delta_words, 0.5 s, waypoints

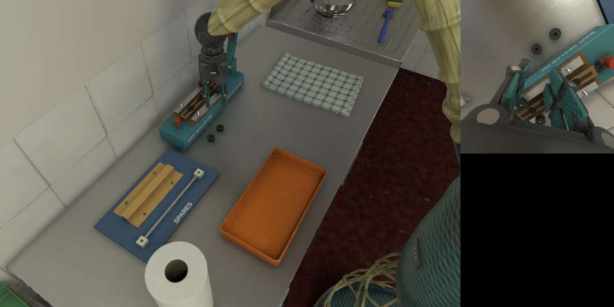R -52 716 789, 0 100 0, -100 0 -5, 33. Base. Camera 832, -1 78 62, 100 1 0

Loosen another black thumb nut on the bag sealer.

R left 40 up 1 away 98 cw 58 tipright 1 B500500500
